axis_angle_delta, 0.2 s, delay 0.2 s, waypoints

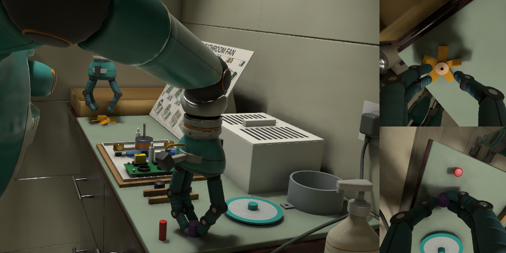R 383 -370 37, 0 0 -100, -42 91 0, 14, tips 0 -17 146, 12 14 147, -12 15 148. L 363 385 63, 0 0 -100, 82 -57 0, 37, tips 0 28 146, 12 -26 146, -12 -26 147. Base. Camera 128 -963 362, 36 90 -25, 93 -35 6

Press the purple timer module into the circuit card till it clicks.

right position: 0.0 -0.1 0.0; rotation: -0.01 -0.76 -0.65 0.3; gripper: 0.0; thumb: 0.0 0.9 -0.4; index: 0.0 -0.4 -0.2; middle: 0.0 -0.8 -0.3
left position: -0.1 -0.1 -0.1; rotation: -0.67 0.69 -0.29 0.4; gripper: 3.7; thumb: 0.0 0.0 -0.1; index: 0.0 0.0 0.0; middle: 0.0 0.0 -0.1
base: -0.1 0.0 0.0
